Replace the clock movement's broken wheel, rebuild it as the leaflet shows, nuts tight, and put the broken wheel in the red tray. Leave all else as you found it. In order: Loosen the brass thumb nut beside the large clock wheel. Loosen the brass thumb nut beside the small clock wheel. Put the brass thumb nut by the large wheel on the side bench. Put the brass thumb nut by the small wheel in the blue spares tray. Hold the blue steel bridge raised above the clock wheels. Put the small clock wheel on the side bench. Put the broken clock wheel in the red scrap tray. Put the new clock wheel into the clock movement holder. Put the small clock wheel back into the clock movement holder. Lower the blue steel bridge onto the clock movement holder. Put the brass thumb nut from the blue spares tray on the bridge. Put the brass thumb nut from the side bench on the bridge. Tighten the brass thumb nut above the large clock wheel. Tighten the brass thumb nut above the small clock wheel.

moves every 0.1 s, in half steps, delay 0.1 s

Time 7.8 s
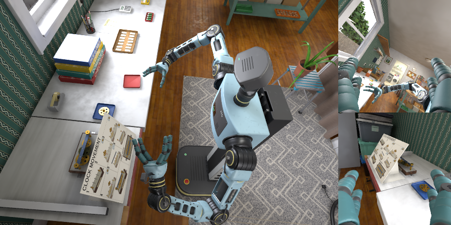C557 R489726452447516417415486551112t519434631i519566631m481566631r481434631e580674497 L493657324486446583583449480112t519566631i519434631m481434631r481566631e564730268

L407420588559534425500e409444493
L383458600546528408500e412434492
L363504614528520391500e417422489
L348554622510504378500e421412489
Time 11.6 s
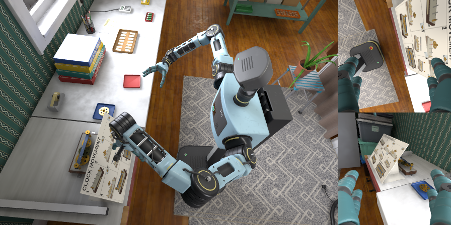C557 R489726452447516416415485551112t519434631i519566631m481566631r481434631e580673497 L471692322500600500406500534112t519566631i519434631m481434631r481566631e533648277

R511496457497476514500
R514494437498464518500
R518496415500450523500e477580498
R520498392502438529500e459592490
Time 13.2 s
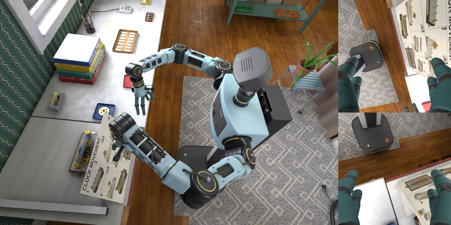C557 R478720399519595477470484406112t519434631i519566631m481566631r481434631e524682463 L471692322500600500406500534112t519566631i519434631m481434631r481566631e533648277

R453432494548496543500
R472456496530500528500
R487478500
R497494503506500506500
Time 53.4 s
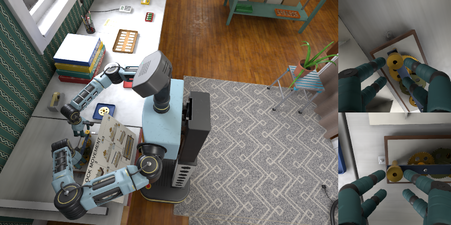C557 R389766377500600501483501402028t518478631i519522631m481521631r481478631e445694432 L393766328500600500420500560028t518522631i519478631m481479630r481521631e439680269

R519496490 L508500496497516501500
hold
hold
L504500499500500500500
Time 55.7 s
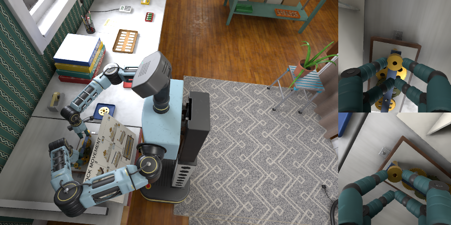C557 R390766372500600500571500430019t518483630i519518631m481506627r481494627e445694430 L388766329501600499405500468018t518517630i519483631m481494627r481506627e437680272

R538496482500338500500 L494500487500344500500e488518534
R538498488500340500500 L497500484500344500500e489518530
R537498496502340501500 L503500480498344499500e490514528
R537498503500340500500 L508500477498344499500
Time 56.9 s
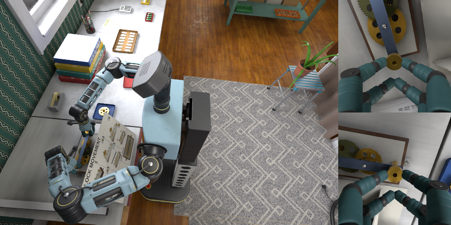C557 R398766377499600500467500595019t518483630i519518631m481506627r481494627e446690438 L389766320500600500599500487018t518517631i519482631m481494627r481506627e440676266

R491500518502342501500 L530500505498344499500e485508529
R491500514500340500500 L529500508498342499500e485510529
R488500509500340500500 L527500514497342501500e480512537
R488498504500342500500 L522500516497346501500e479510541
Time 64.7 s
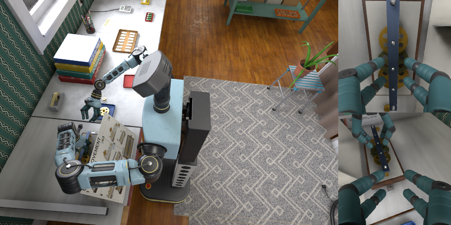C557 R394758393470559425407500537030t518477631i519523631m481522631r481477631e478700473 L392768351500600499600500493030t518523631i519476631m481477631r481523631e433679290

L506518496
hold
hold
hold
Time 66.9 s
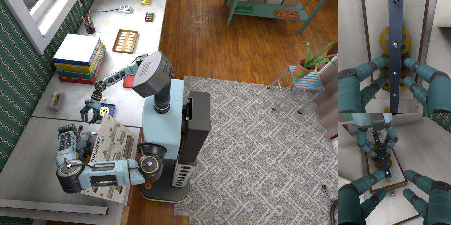C557 R394758391470557424407500537030t518477631i519523631m481522631r481477631e484716468 L391770350500600500600500493030t518523631i519476631m481477631r481523631e433680290

Re499594415
Re495592402
Re491588388
Re484572392
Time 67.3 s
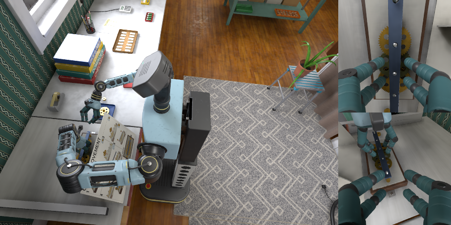C557 R394758391470557424407500537030t518477631i519523631m481522631r481477631e489731457 L391770350500600500600500493030t518523631i519476631m481477631r481523631e433680290

hold
hold
hold
hold
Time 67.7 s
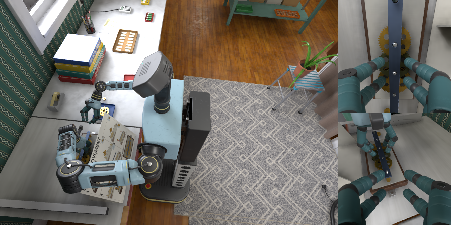C557 R394758391469557424407500537030t518477631i519523631m481522631r481477631e491737450 L391770350500600500600500493030t518523631i519476631m481477631r481523631e433680290

L510502497t500496500i500503500m500503500r500497500
L510502497500502500500t500495500i500505500m500505500r500495500
Lt500495500m500505500r500495500
Lt500495500i500505500m500505500r500495500
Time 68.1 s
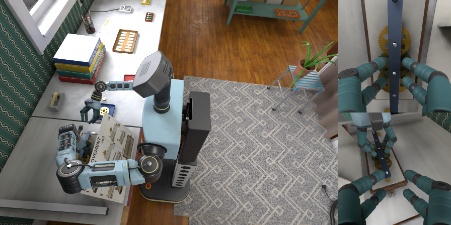C557 R394758391469557424407500537030t518477631i519523631m481522631r481477631e491737450 L391770350500600500600500493022t518518631i519480631m481481631r481519631e433680290

Lt500495500i500505500m500505500r500495500
Lt500495500m500505500r500495500
R504502501 Lt501500500i500505500m500501500r500495500
Lt500496498i500505498m500506498r500495498
Lt500489495i500514494m500516493r500486494
Lt500483493i500523489m500524489r500477489
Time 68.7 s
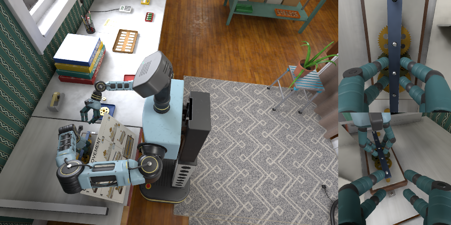C557 R394758391469557424407500537030t518477631i519523631m481522631r481477631e491737450 L391770350500600500600500493013t518514631i519485631m481485631r481514631e433680290

Lt500483492i500525488m500526487r500476487
L510500497
hold
Lr500477488
hold
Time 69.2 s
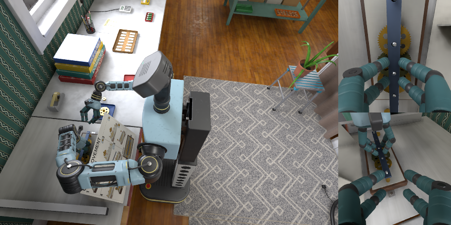C557 R394758391469557424407500537030t518477631i519523631m481522631r481477631e491737450 L391770350500600500600500493012t518513630i519485631m481485631r481513630e433680290

hold
Rt500502499i500497499m500497499r500503499 L509496499
Rt500506498i500491497m500490497r500509497 L509494499
R503502499t500502500i500497499m500496499r500503499 L509486499
R503502497t500505499i500491498m500491498r500509498 L509478499
R501504496t500500501i500499501m500500501r500501501 L509464499
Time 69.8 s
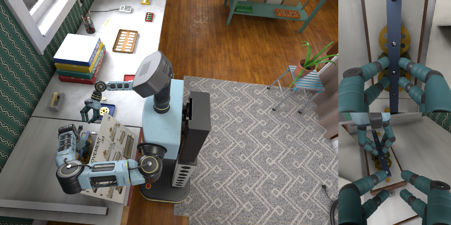C557 R394758391469557424407500537020t518481630i519517629m481516629r481483629e490737450 L391769350500600500600500493012t518513630i519485631m481485631r481513630e433679289

R502504494t500498501i500504502m500505502r500496502 L508456495
R502506494 L504450476500500500500
Ri500504501 L499452451
R502506494m500502500 L491458418e508492467
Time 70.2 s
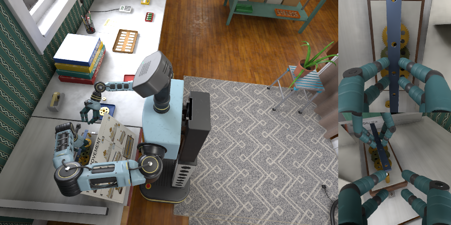C557 R393759390469557424407500537024t518479631i519520631m481520631r481480631e490737449 L390761347499600500600501494012t518513630i519485631m481485631r481513630e434675285

R503506491 L488466392
R502508475 L484474373
R505512457 L484478362
R507520428 L484484367t500485494i500525487
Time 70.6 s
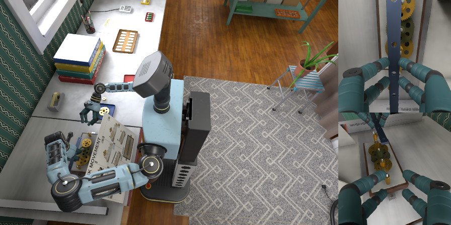C557 R393760387469557424407500537025t518479631i519520631m481520631r481480631e489737448 L386756328499600501600501494012t518513630i519485631m481485631r481513630e438672271

R508526407e453510434 L488486381e513516471
R507530398501502498500e451512425 L494490411e503514492
R504532401 L499492438
R499530419 L503496467
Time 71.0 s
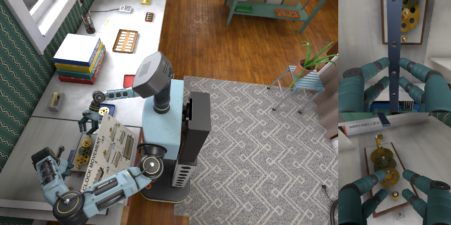C557 R393764371469557424407500538025t518479631i519520631m481521631r481479631e487740440 L383754311500600501600500494012t518513630i519485631m481485631r481513630e444672262

R499528438 L505498485498502499500
R497522461
R500516477 L510500502
hold
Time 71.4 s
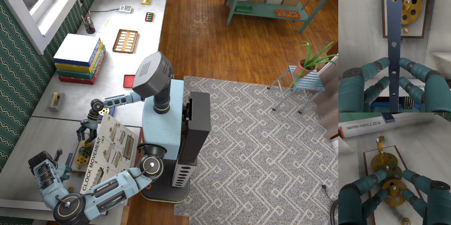C557 R392768362469557424407501538025t518479631i519520631m481521631r481479631e485741434 L382754309500600501600500493012t518513630i519485631m481485631r481513630e444672261

R503504497
hold
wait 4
R504500506 L509498503
hold
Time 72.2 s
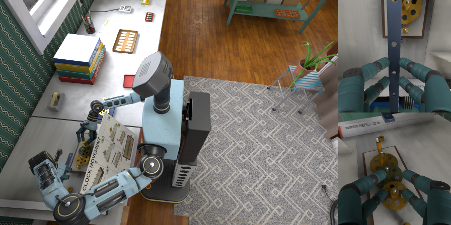C557 R392769362469557424407500538025t518479631i519520631m481521631r481479631e485741434 L382754309500600500600500493012t518513630i519485631m481485631r481513630e444672261

hold
L511500504
hold
hold
L510500502
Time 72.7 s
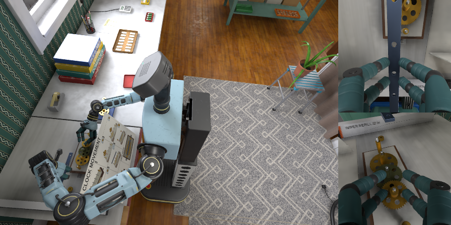C557 R392768362469557424407500538025t518479631i519520631m481521631r481479631e485741434 L382754309500600500600500493012t518513630i519485631m481485631r481513630e444672261

R504502501t500504500i500495500m500495500r500505500
R503506497
R502506494t500505500r500505500
R503506492t500505500i500495500m500495500r500505500
R501506496t500504500i500495500m500495500r500505500
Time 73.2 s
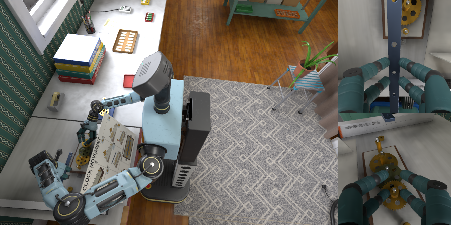C557 R392769361469557424407500538016t518484631i519516631m481516631r481484631e484741433 L382754309500600500600500493012t518513630i519485631m481485631r481513630e444672261

R503504499t500505500i500495500m500495500r500505500
Rt500505500i500495500m500501500r500500499
Rt500505500i500495500r500500499
Rt500505500i500495500
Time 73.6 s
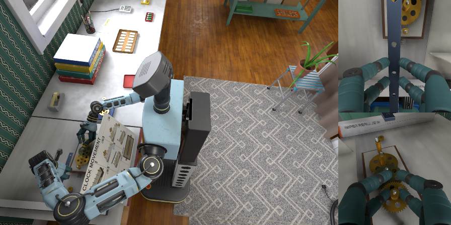C557 R392769361469557424407500538004t518490631i519510631m481515632r481486632e484741433 L382753309500600500600500493012t518513630i519485631m481485631r481513630e444672261

Rt500505500i500495500
Rt500502499i500497498m500494498r500505498
Rt500507496i500488493m500485494r500515494
Rt500501498i500496497m500493498r500506498
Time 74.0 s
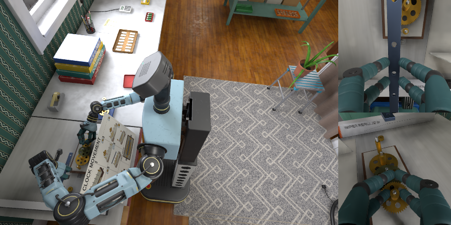C557 R392770360469557424407500538000t518494631i519507631m481514631r481486631e484741433 L382754309500600500600500493012t518513630i519485631m481485631r481513630e444672261

Ri500498499m500495499r500504499
hold
hold
R504494501t500501500m500495498
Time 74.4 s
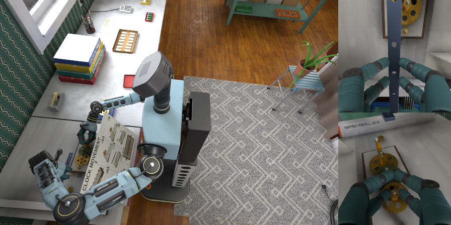C557 R392770360469557424407500538000t518493630i519506630m481514631r481486631e484741433 L382753309500600500600500493012t518513630i519485631m481485631r481513630e444672261

R504488501
R504472501
R506460502
R506444502e458482487
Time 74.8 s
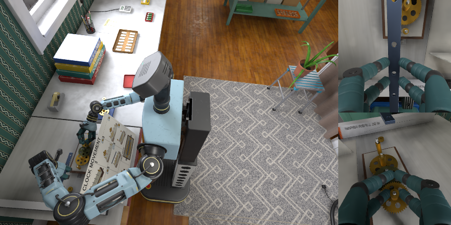C557 R392766360469557424407500538000t518493630i519506630m481514631r481486631e484741434 L382754309500600500600500493012t518513630i519485631m481485631r481513630e444672261

R506436502e456482486
R504432501e454480486
R504438506
R501452532500510500500
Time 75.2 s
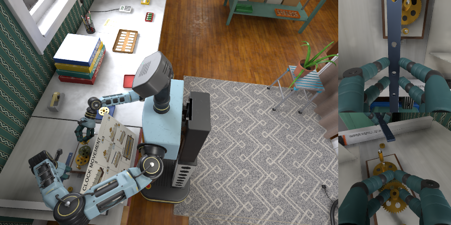C557 R392755361469557424408500538000t518493630i519506630m481514631r481486631e482740435 L382753309500600500600500493012t518513630i519485631m481485631r481513630e444672261

R499472568500524500500 Lt500486494i501525487m501526486r501477488
R496494599500536500500e516498527
R495514615500544500500e531504526
R495538615502548501500e536508517
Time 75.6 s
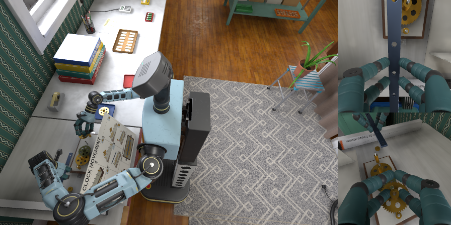C557 R391752371460558429413500550000t518493630i519506630m481514631r481486631e488740441 L382754309500600500600500493012t518513630i519485631m481485631r481513630e444672261

R496560607501550503500e540510508
R497580590501548503500e537514492
R500592572500546500500
R503594552500538500500
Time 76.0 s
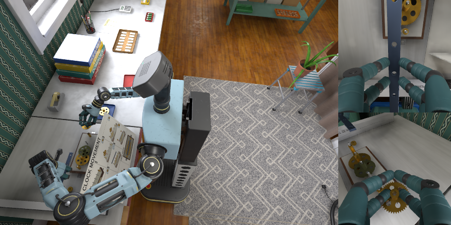C557 R389761388442557442430500571000t518493630i519506630m481514631r481486631e499742443 L382753309500600500600500493012t518513630i519485631m481485631r481513630e444672261

R504588536500530500500
R505572521502520501500
R504554512
R505536504
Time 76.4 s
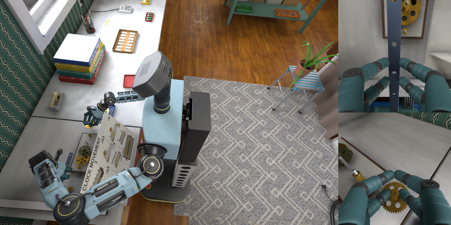C557 R388774394433557452442500581000t518493630i519506630m481514631r481486631e505744440 L382753309500600500600500493012t518513630i519485631m481485631r481513630e444672261

R506522502
R506512500
hold
hold
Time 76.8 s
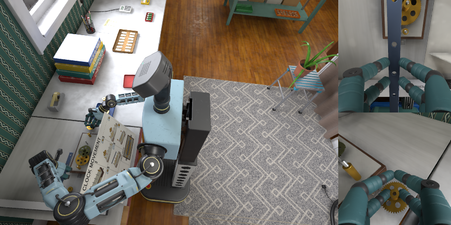C557 R388778395433558453443499582000t518493630i519506630m481514631r481486631e505744440 L382754309500600500600500493012t518513630i519485631m481485631r481513630e444672261

hold
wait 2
R504502499
hold
hold
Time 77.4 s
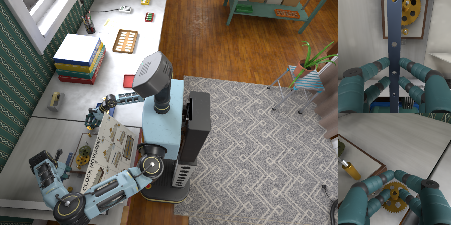C557 R388778395433558453443499582000t518493630i519506630m481514631r481486631e505744440 L383754309500600500600500493012t518513630i519485631m481485631r481513630e444672261

hold
Rt500500499i500499499m500496498r500504498
Rt500495500i500505500m500501499r500500499
R506500500500498500500t500489501i500512501m500505500r500495500
Rt500488501i500513501m500506500r500493500
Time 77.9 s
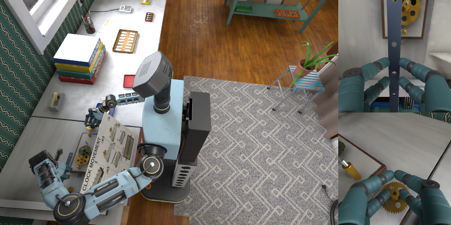C557 R388778394433558453443499582007t518488631i519511630m481516631r481485631e505744440 L383754309500600500600500493012t518513630i519485631m481485631r481513630e444672261

R506494500500496500500m500506501
R508486503m500503500
R510474502500496500500e463496495
R513460500500494500500i500501500e462496499
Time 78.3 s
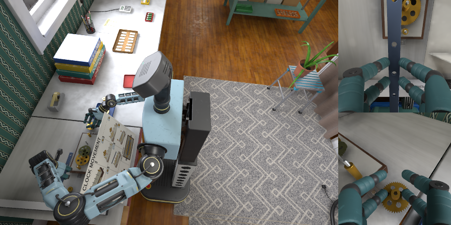C557 R388777395434558452441499581024t518480631i519520631m481520631r481479631e505744441 L383754309500600500600500493012t518513630i519485631m481485631r481513630e444672261

R516448491500484500500e451490506
R516442480501474498500 Li501525486m501526486r501477488
R515442465503458497500
R513446452503446497500
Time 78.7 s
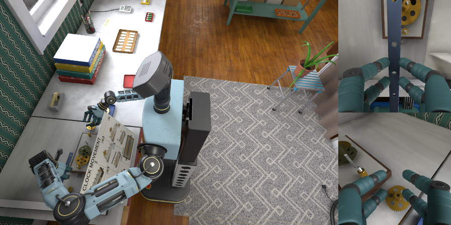C557 R390768392439558446434499575025t518479631i519520631m481521631r481479631e502742444 L383753309500600500600500493012t518513631i519485630m481486631r481514630e444672261

R510454438506436496500 Li501525487m501525486r501477488
R507464428506432496500 Li501525487m501525487r501477488
R503476416506428496500e362466452
R502488405505428498500 L509500499
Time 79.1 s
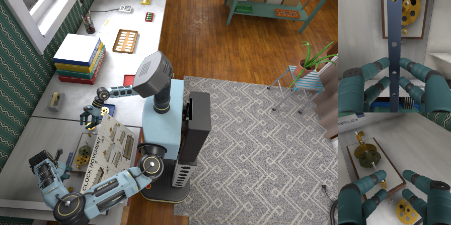C557 R392761382462561431412499548025t518479631i519520631m481521631r481479631e487738445 L382754309500600500600500493012t518514631i519486630m481486630r481514631e444672261

R502500394505430498500
R500506387504434501500
R501514390503444503500 Li501525487m501525487r501476488
R505520398502458505500 Li501525487m501525487r501476488
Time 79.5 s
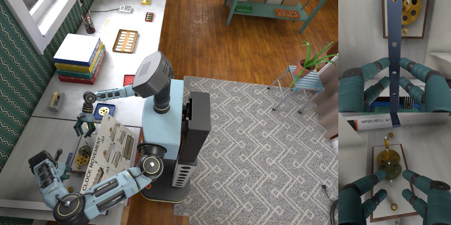C557 R391761364491563423401499511025t518479631i519520631m481521631r481479631e471733434 L382754309500600500600500494012t518514631i519486630m481486630r481514631e444672261

R506524417502474505500 Li501525487m501525487r501476488
R508522435501486504500 Li501525487m501525487r501476488
R507514456 Li501525487m501525487r501476488
R506504470 Li501525487m501525487r501476488
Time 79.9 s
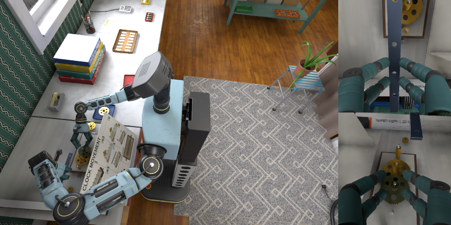C557 R392767351503564424400500496025t518479631i519520631m481521631r481479631e465731425 L382754309500600500600500494012t518514631i519486630m481486630r481514631e444672261

Li501525487m501525487r501476488
Li501525487m501525487r501476488
R508480490 Li501525487m501525487r501476488
Li501525487m501525487r501476488
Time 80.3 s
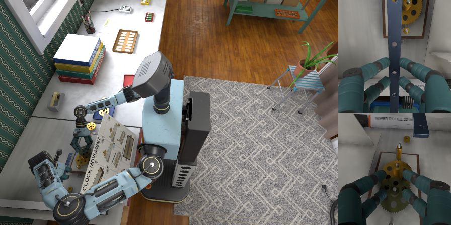C557 R392770349503565424400500496025t518479631i519520631m481521631r481479631e465731424 L382754309500600500600500494012t518514631i519486630m481486630r481514631e444672261

Li501525487m501525487r501476488
Li501525487m501525487r501476488
Li501525487m501525487r501476488
Li501525487m501525487r501476488
R505474491 Li501525487m501525487r501476488
Li501525487m501525487r501476488
Li501525487m501525487r501476488
R507474492 Li501525487m501525487r501476488
Li501525487m501525487r501476488
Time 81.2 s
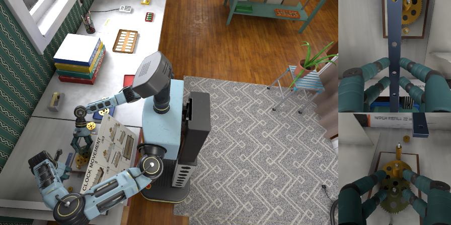C557 R391769349503565424400500496025t518479631i519520631m481521631r481479631e465731424 L382754309500600500600500494012t518514631i519486630m481486630r481514631e444672261

Li501525487m501525487r501476488
Li501525487m501525487r501476487
R508476490t500505500i500495500m500496500r500504500 Li501525487m501525487r501476487
R507478486 Li501525487m501525487r501476488
R508480484t500505500i500495500m500496500r500504500 Li501525487m501525487r501476488
R506480483t500505500i500495500m500496500r500504500 Li501525487m501525487r502476487
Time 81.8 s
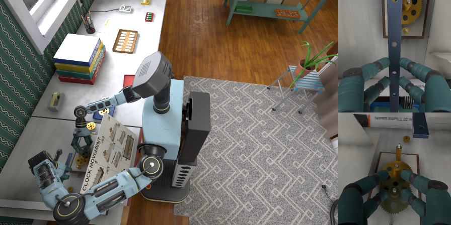C557 R392770349503565424400500496016t518484631i519516631m481517631r481482631e465731424 L382754309500600500600500494012t518514631i519486630m481486630r481514631e444672261

R507480486t500505500i500495500m500496500r500504500 Li501525487m501525487r502476487
Rt500505500i500495500m500496500r500504500 Li501525487m502525487r502476487
Rt500505500i500495500m500496500r500499500 Li502525487m502525487r502476487
Rt500505500i500495500m500501500 Li502525487m502525487r502476487
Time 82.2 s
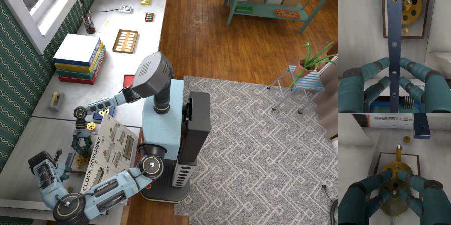C557 R392770348503565424400500496004t518490631i519511631m481514631r481485631e465731423 L382754309500600500600500494012t518514631i519486630m481486630r481514631e444672261

Rt500505500i500495500m500501500r500499500 Li502525487m502525487r502476487
Rt500504500i500495500 Li502525487m502525487r502476487
Rt500504498i500493497m500490497r500508498 Li502525487m502525487r502476487
Rt500506497i500490495m500487496r500511497 Li502525487m502525487r502476487
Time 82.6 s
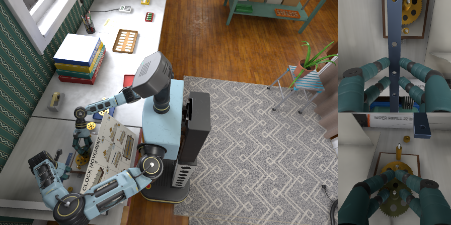C557 R392770348503565424400500496000t518494631i519507632m481514631r481485631e465731423 L382754309500600500600500494012t518514631i519486630m481486630r481514631e444672261

Rt500503498i500495497m500492498r500506498 Li502525487m502525487r502476487
Li502525487m502525487r502476487
Rm500494498 Li502525487m502525487r502476487
Ri500496498 Li502525487m502525487r502476487
R508472490 Li502525487m502525487r502476487
R507468492t500502499 Li502525487m502525487r502476487
R507460492 Li502525487m502525487r502476487
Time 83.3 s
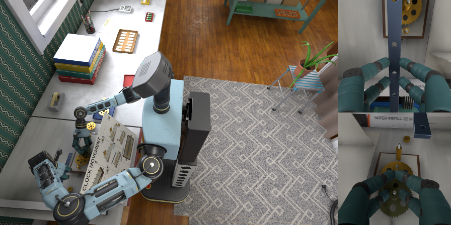C557 R392770348503565424400500496000t518494631i519507631m481513631r481485631e465731423 L382754309500600500600500494012t518514631i519486630m481486630r481514631e444672261

R507446492e469474474 Li502525487m502525487r502476487
R509432493e468472476 Li502525487m502525487r502476487
R509420493 Li502525487m502525487r502476487
R508412495498496506500 Li502525487m502525487r502476487
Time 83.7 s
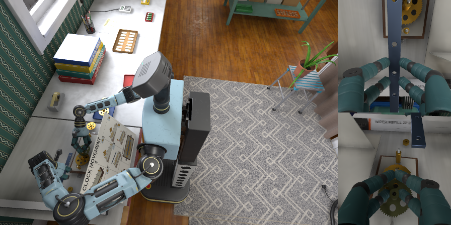C557 R392764348503565424400500496000t518494631i519507631m481513631r481485631e465730424 L382753309500600500600500494012t518514631i519486630m481486630r481514631e444672261

R508412495 L513500505i502525487m502525487r502476487
R510420502499500504500 Li502525487m502525487r502476487
R522444540499514504500 Li502525487m502525487r502476487
R535468585499528502500e532516554 Lt499486495i502525487m502525487r502476487
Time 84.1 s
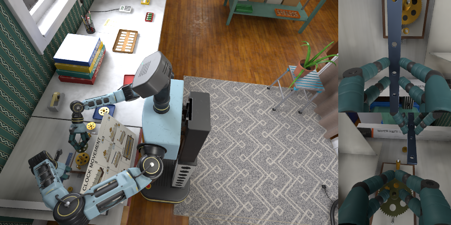C557 R392754351500565424400501501000t518494631i519507631m481513631r481485631e464729427 L382754309500600501600500494012t518514631i519486630m481486630r481514631e444672261

R548488619499538502500e563530578 Li502525487m502525487r502476487
R554498634497542501500t500502499e579530582 Li502524487m502525487r502476487
R555508637497544501500i500497499e586522580 Lt500485494i502524487m502525487r502476487
R554514639499544502500e590512575 Li502524487m502525487r502476487
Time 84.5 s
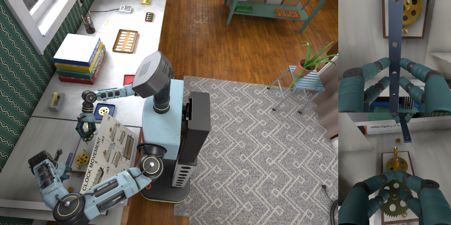C557 R399753370484564425402500521000t518494631i519507631m481513631r481485631e480736443 L382753309500600500600500494012t518514631i519486630m481486630r481514631e444672261

R554522640500546500500 Li502524487m502525487r502476487
R554524640500548500500i500497498 Li502524487m502525487r502476487
R553524642500550500500e597488554 Li502524487m502525487r502476487
R555522643500554500500e598484542 Li502524487m502525487r502476487
